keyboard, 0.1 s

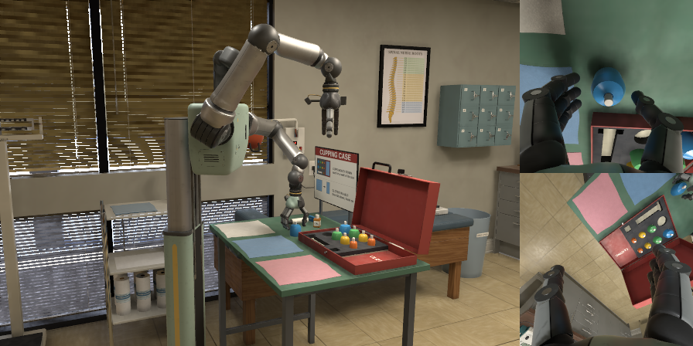R 260 98 1609, 0 100 0, 17 0 98, 126, tips 0 -75 145, 23 74 147, 0 74 147, -23 74 147. L 172 575 2043, 0 100 1, 93 0 38, 77, tips 0 48 145, 23 -47 147, 0 -47 147, -23 -47 147. Base. Camera 631, 0 15 99, 100 0 0

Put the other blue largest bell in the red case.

L> d1 f6
